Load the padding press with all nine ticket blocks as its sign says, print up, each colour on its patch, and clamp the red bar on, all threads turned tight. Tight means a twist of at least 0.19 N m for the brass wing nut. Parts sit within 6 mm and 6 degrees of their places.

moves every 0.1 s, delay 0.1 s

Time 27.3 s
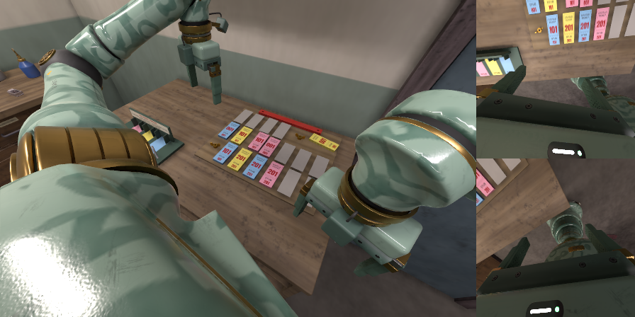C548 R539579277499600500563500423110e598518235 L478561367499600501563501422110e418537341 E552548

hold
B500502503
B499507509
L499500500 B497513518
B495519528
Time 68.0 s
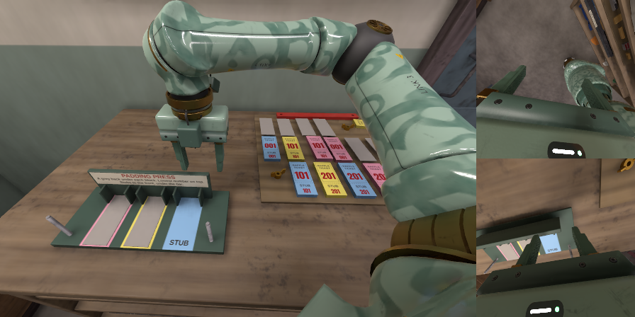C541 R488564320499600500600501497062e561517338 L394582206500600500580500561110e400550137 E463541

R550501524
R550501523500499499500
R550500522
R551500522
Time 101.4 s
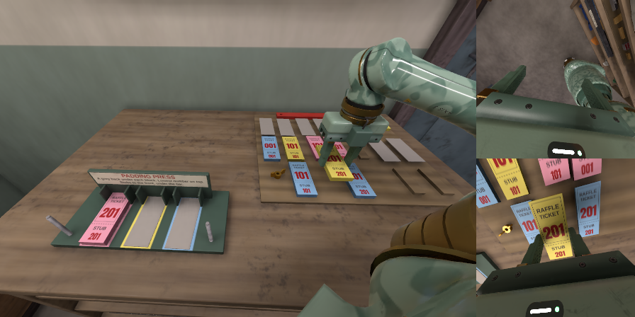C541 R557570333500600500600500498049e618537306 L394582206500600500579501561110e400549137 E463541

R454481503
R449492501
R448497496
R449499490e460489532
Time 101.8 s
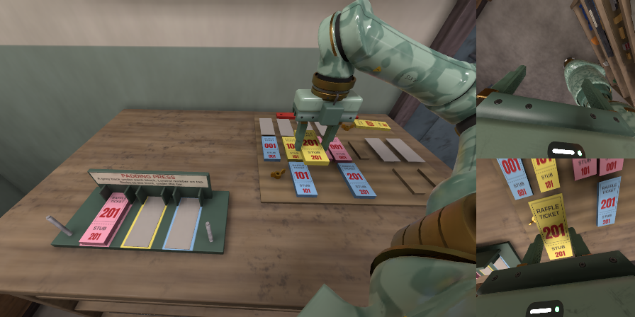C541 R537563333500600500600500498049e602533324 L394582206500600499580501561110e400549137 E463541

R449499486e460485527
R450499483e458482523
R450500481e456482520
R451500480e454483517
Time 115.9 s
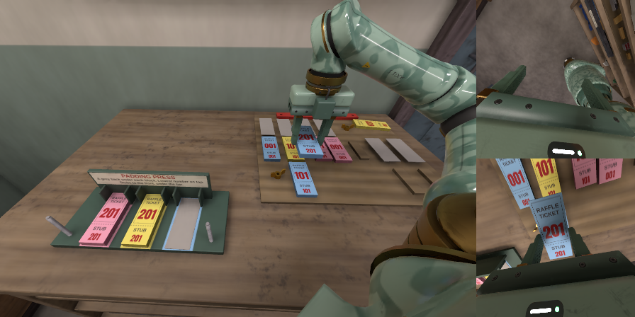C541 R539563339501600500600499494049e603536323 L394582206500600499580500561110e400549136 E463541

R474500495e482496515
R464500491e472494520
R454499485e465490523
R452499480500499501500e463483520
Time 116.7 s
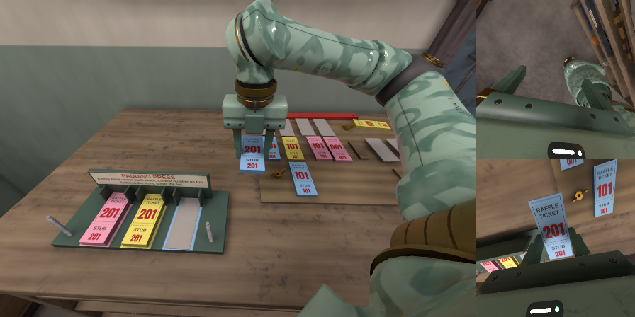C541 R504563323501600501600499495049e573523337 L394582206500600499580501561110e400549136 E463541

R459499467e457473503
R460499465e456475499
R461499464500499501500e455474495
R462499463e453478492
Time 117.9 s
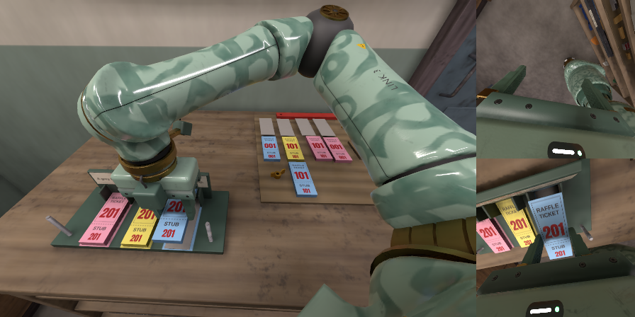C541 R472575296501600501600499496049e533511333 L394582206500600500580500561110e400549136 E463541

hold
R500502505500499501500
R500507509499499502500
R501516507
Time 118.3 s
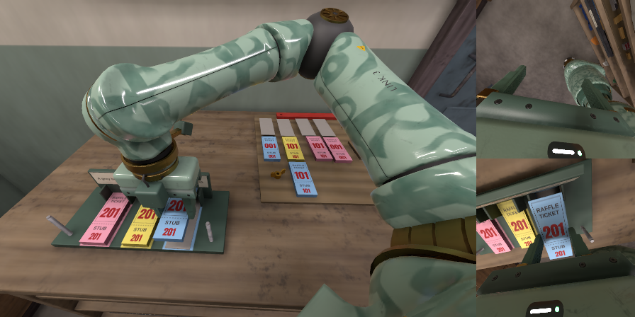C541 R472576298500600500600500497049e535513335 L394582206500600500580500561110e400549136 E463541

R501522503
R500522501
R501520500
R501514500
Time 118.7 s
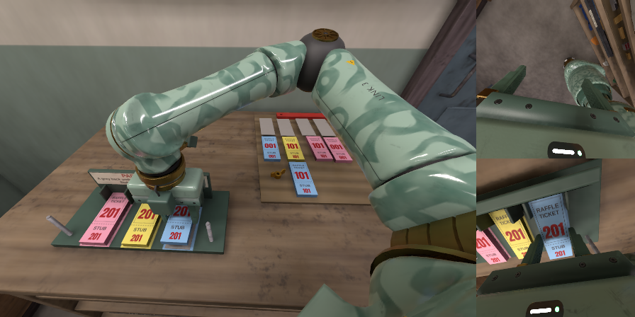C541 R472586299499600499600501496049e534519336 L394582206500600500580500561110e400549136 E463541

R501508500500499500513
hold
R500501500
hold
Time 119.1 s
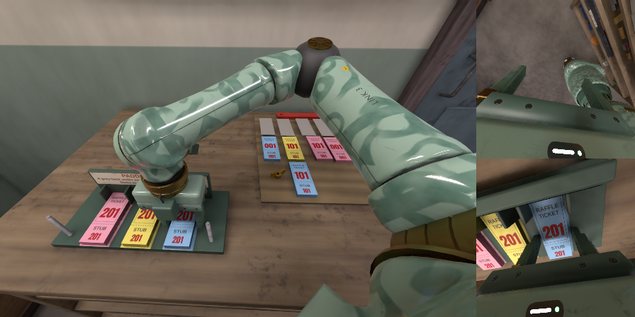C541 R472588299500600499600500497062e534521337 L394582206500600500580500561110e400549136 E463541

R500497500
R500485499
R501472500
R504460503
R508454507e516476496
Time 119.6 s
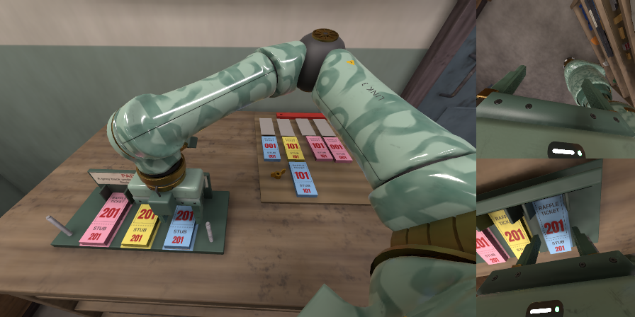C541 R473580300499600500600501498062e536514335 L394582206500600500580500561110e400549136 E463541

R518460516
R529472526
R537485532
R540495534
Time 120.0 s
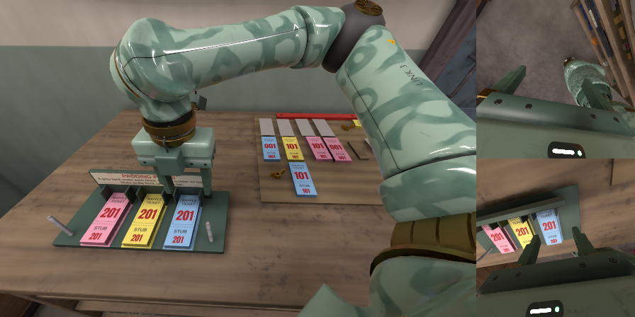C541 R481565309499600499600501497062e552510336 L394582206500600500580500561110e400549137 E463541

R542500533
R544500532
R546500530
R546501528
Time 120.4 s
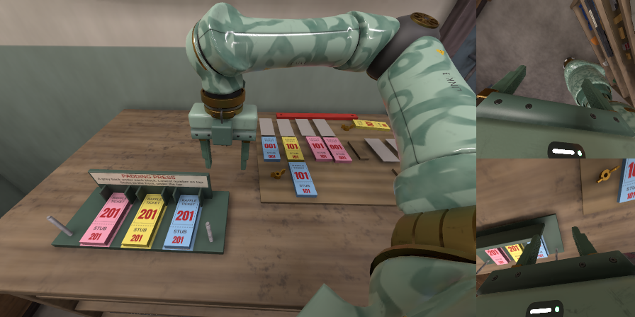C541 R499564323498600499600502498062e574515335 L394582206500600500580500561110e400549136 E463541

R548501527
R549501525
R549501524
R550501523
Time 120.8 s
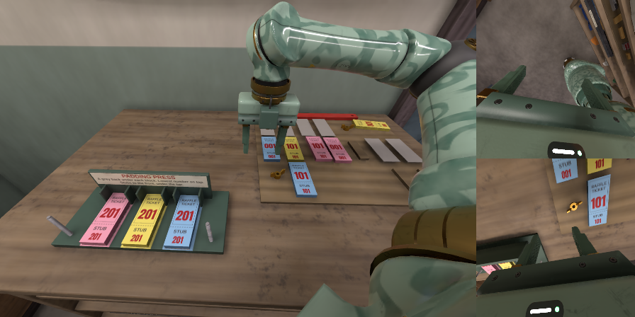C541 R520564335498600499600502498062e594524328 L394582206500600500580500561110e400549136 E463541

R550501521
R550501519
R551500519
R552500518500500498500
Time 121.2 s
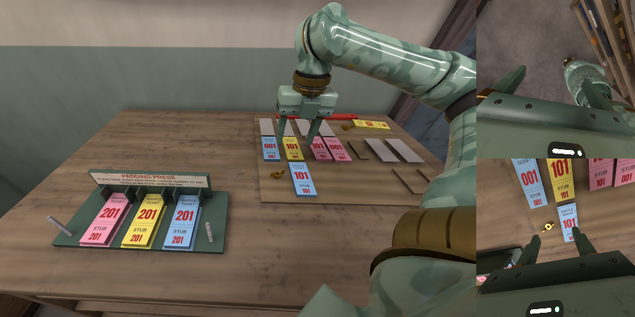C541 R541564344498600500600502498062e608533318 L394582206500600500580500561110e400549136 E463541

R552501517
R552501516
R553501515
R553501515
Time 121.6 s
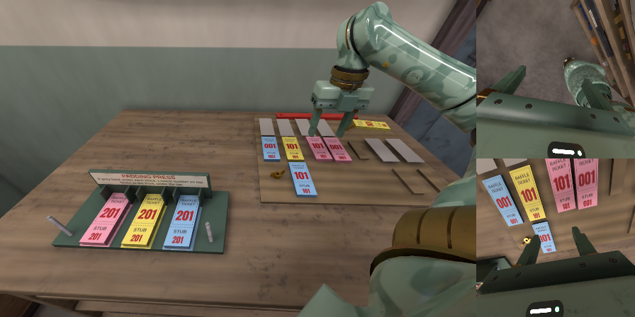C541 R563564352498600500600502498062e616540309 L394582206500600500580500561110e400549136 E463541

R553501514e512504481 Le499500500
R554501513e511500482
R554500512e509498484
R554500512500499499500e507495486 Le500501500
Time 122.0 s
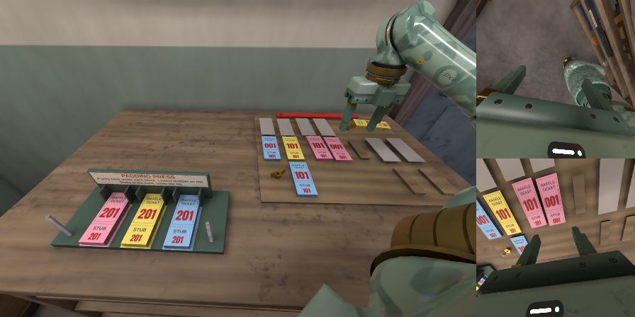C541 R586564358498600500600502498062e621541302 L394582206500600500580500561110e400548136 E463541

R553504511e506496489
R551510511e504498492
R546520509e505501490
R539529507
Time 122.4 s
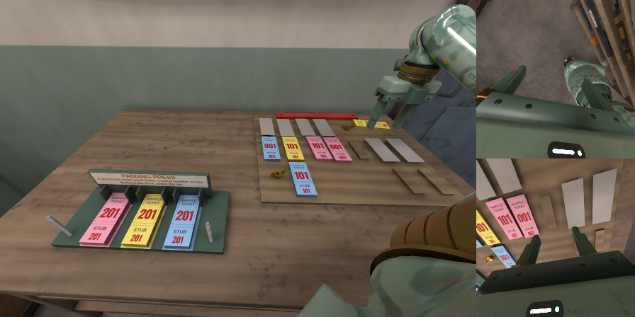C541 R607567363498600499600502499062e623540298 L394582206500600500580500561110e400548136 E463541

R525530505
R512526503
R504515501
hold
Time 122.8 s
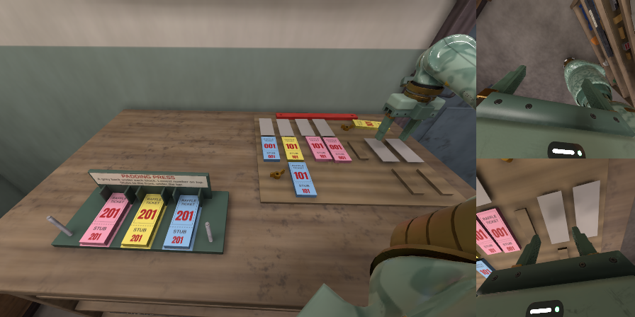C541 R616579366499600499600501499062e624543296 L394582206500600500580500561110e400549136 E463541

hold
hold
R500508500500500499500
R500516500
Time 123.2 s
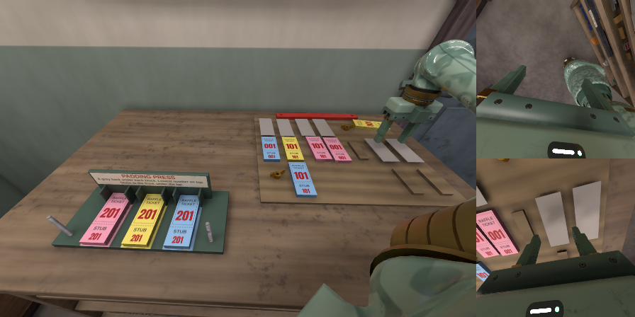C541 R616580366499600500600501499062e624544296 L394582206500600500580500561110e400549136 E463541

R500519500501500499500
R500517500e502507497
R500512500e500506499
R500508500e501503500
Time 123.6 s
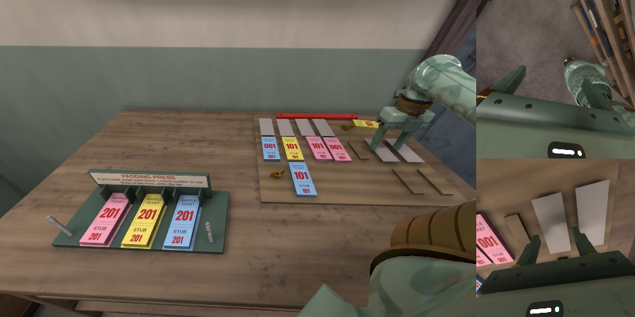C541 R616588366501600500600499499062e624546295 L394582206500600500580500561110e400549137 E463541

Re500501500
hold
hold
R500500500500501500483
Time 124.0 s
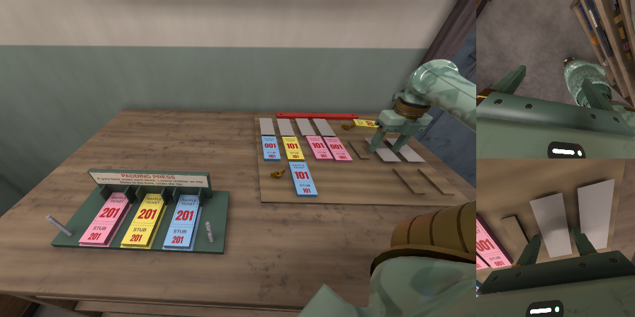C541 R616589366501600500600499499062e624546294 L394582206500600500580500561110e400548136 E463541

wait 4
R500499499500500500495
hold
hold
R500500500
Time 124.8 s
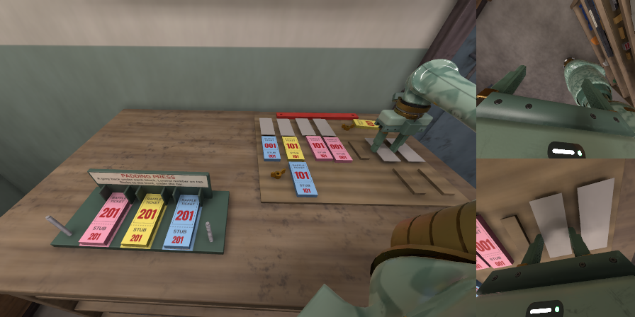C541 R616589365501600500600499498049e624546294 L394582206500600500580500561110e400548136 E463541

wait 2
R500486500
R499470500
R493458498
R486453496
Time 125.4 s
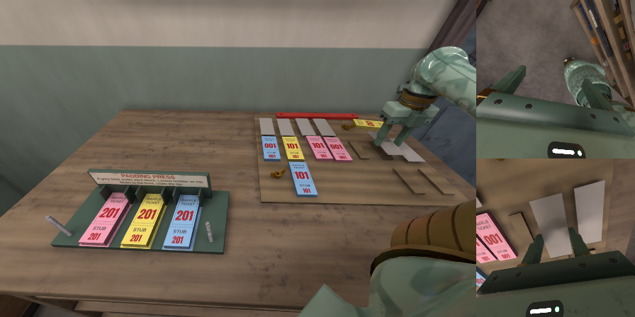C541 R615578365500600501600500498049e624542295 L394582206500600500580500561110e400548136 E463541

R474458493
R462467491e498478504
R453480489
R448491487
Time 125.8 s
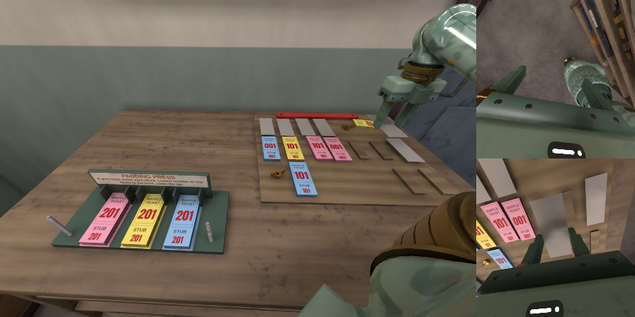C541 R600564362501600501600499498049e623534298 L394582206500600500580501561110e400549137 E463541

R447497486
R447500486
R447500485e492501515
R446500484e489505520
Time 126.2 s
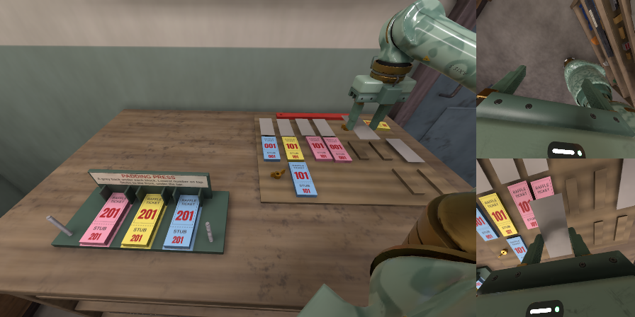C541 R577563355501600500600499498049e620532302 L394582206500600500580500561110e400549137 E463541

R446500484
R447500484500500501500
R447500483
R446500482
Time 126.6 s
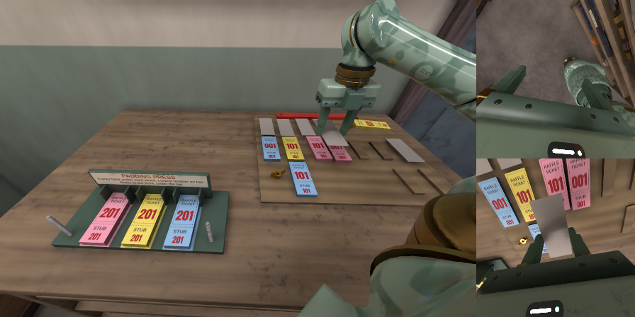C541 R554563348501600501600499498049e612535314 L394582206500600500580500561110e400548136 E463541

R447500482
R448500482e467501531
R448499481e465493528
R448498481e462489526
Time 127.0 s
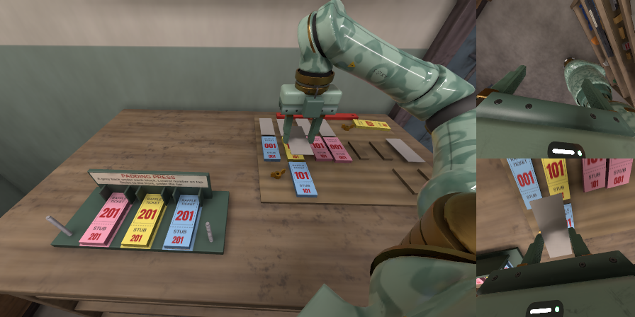C541 R532563339501600500600499498049e597535327 L394582206500600499580501561110e400548136 E463541

R448500480e461486523
R449500480e460480519
R449499480e459479516
R449499480e455479513
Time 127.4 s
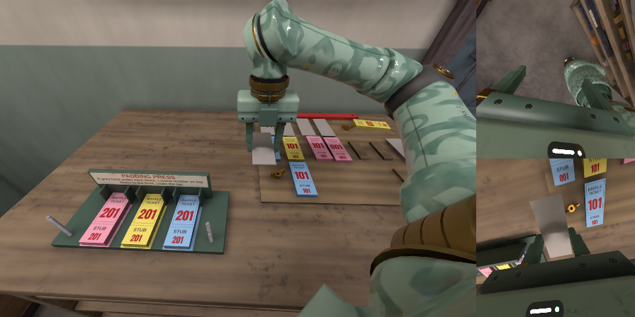C541 R510563330502600500600498498049e578527336 L394582206500600499580501561110e400548136 E463541

R449500480500501502500e454483510
R449500480e450487507
R449499479500500501500e450484503
R449499479e448485499
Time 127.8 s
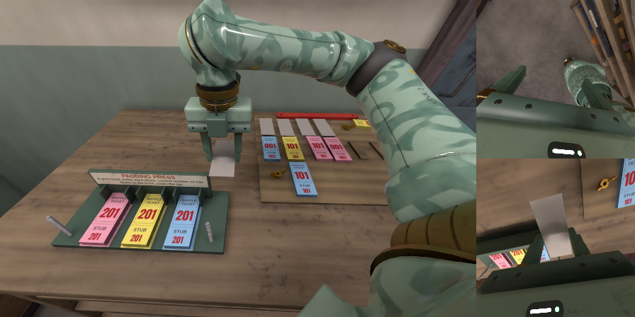C541 R488563321502600500600498497049e556520339 L394582206500600499580501561110e400548136 E463541

R450500479
R449500478
R449500478
R450499478
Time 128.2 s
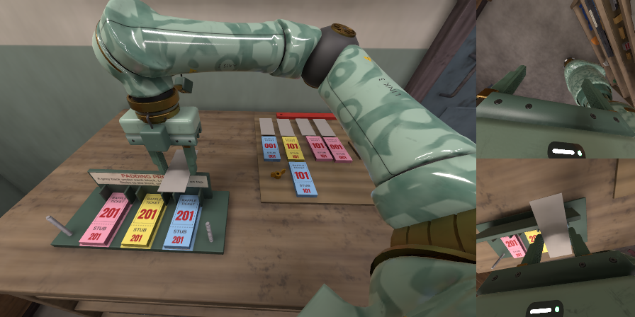C541 R466563311502600500600498497049e533516335 L394582206500600499580501561110e400548136 E463541

R450500478e451499482
R450500478e452502479
R450500478e453502475
R451502478e455504472
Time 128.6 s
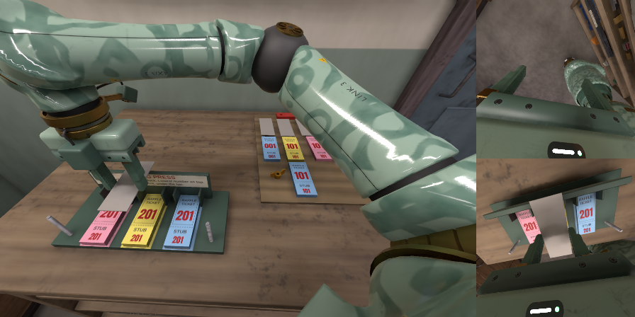C541 R444563301502600500600498497049e511515325 L394582206500600499580501561110e400548136 E463541

R458514484e464513477
R467526492e472520483
R482529501e486522494
R494525505e496519502
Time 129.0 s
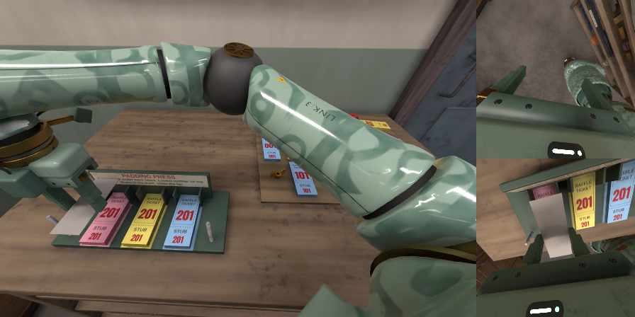C541 R431572296502600500600498497049e499522317 L394582206500600500580500561110e400549137 E463541

R500515505
hold
hold
hold
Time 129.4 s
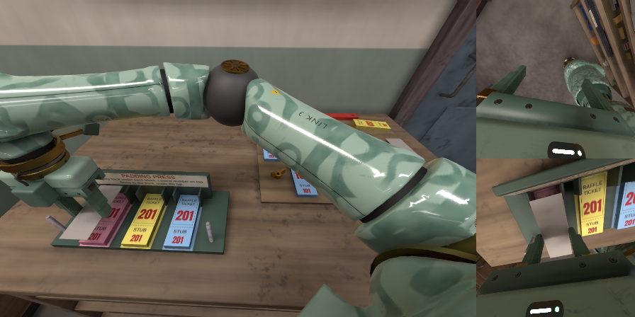C541 R430576297501600500600499497049e499525318 L394582206500600500580500561110e400549136 E463541

R500504505501501501500
R500510509
R501517508
R501521504
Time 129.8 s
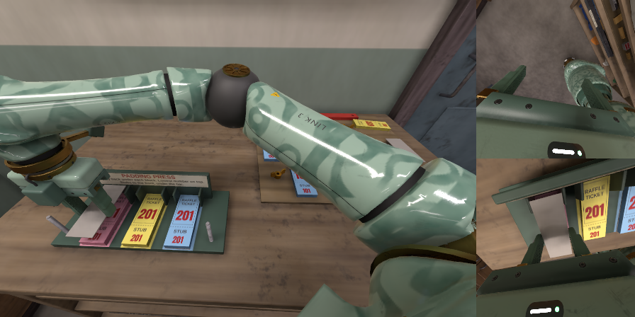C541 R430580300500600501600500496049e500528319 L394582206500600500580500561110e400549136 E463541

R501517501
R501510500500500500513
R500504500
hold
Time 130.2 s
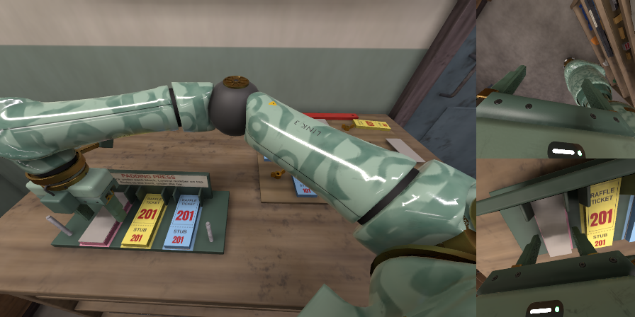C541 R430586301500600500600500496062e500531320 L394582206500600500580500561110e400549136 E463541

hold
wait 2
R501485500
R502470500
R508459502
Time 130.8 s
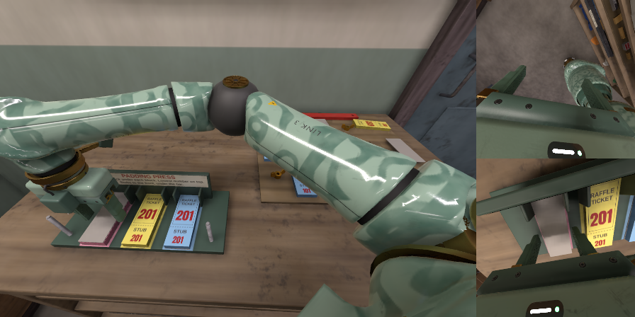C541 R430581301500600500600500496062e501527320 L394582206500600500580500561110e400548136 E463541

R516456506
R530465512
R542479517e540488524
R549490520e544496526
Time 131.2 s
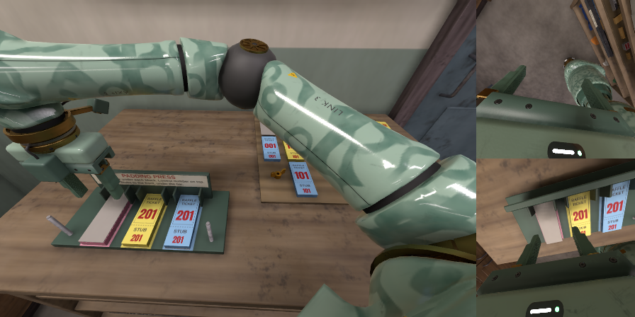C541 R440566304499600501600501497062e512518326 L394582206500600500580500561110e400549137 E463541

R551497520
R551500520
R552500520
R552500519e551505514
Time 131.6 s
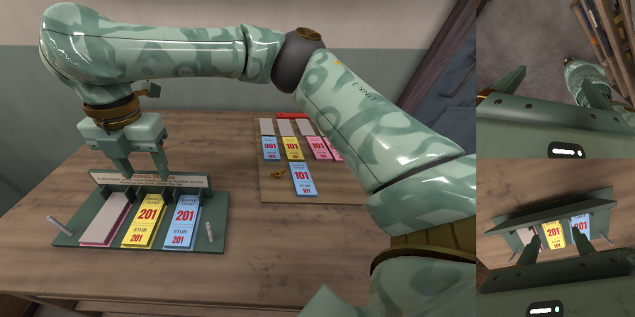C541 R461564314499600501600501497062e533517336 L394582206500600500580500561110e400549136 E463541

R552500519
R552501519499500499500
R552500518
R553500518
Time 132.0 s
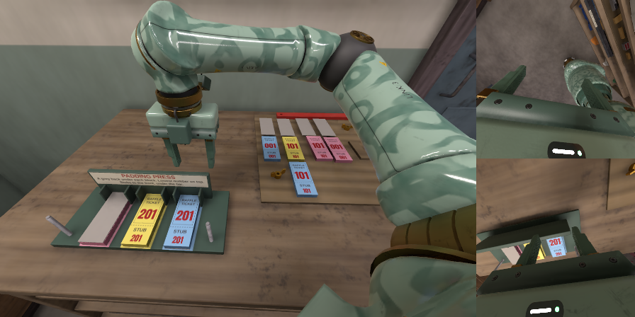C541 R483564322499600500600501496062e557520339 L394582206500600500580500561110e400549136 E463541

R553501518
R553501517
R553500517
R553500517
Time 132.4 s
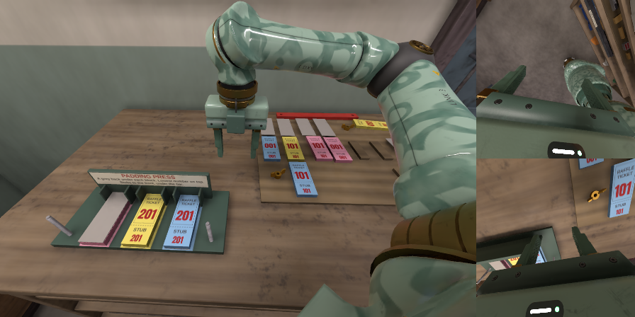C541 R506564330499600500600501497062e580524335 L394582206500600500580500561110e400549136 E463541

R553500516
R553501516
R553501516
R553500516500499499500
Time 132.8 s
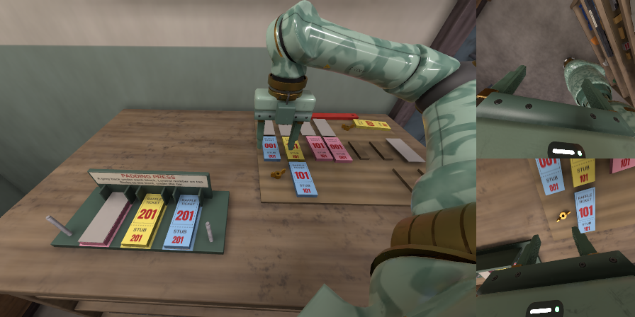C541 R528564338499600500600501497062e600530325 L394582206500600500580500561110e400549136 E463541

R553500515
R554501515
R554501514
R554500514
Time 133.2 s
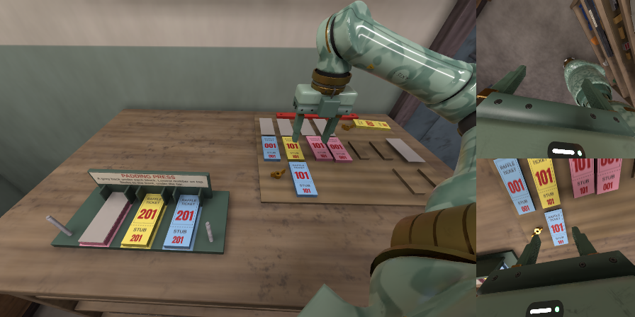C541 R551564345499600501600501498062e613537313 L394582206500600500580500561110e400549136 E463541

R554501514
R554501514e517503475 Le500500499
R555500513e514498476
R555500512500500498500e512495478
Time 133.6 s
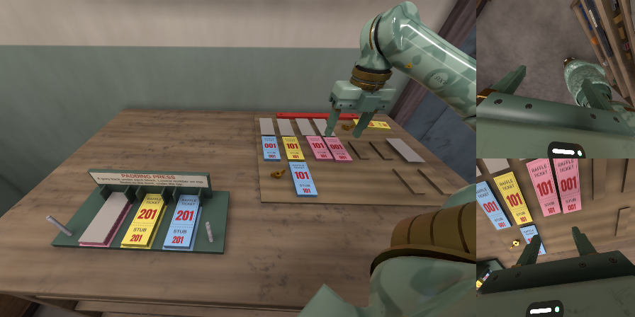C541 R574564351498600500600502498062e621539302 L394582206500600500580500561110e400549136 E463541

R555500512e510492480
R555500512e508492483
R555500512e506493486
R555500511e504493490
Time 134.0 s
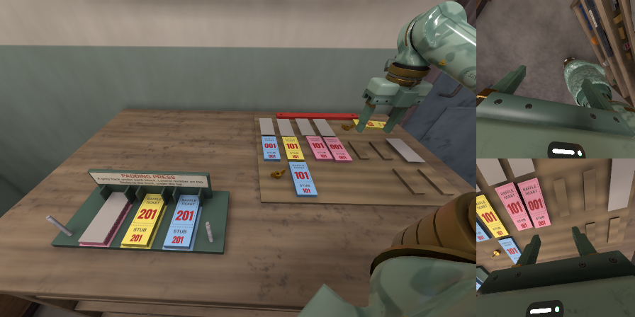C541 R597564357499600500600501498062e625536295 L394582206500600500580500561110e400549136 E463541

R555501511500500499500e502491494
R555503510e501492497
R554508510
R548519509
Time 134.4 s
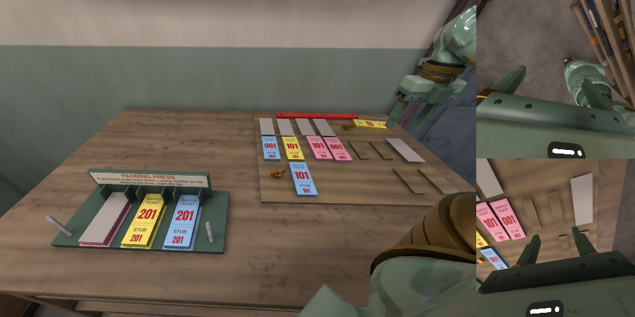C541 R620566362499600500600501498062e625534294 L394582206500600500580500561110e400549136 E463541

R540529508
R525530505
R512526501
R505515500
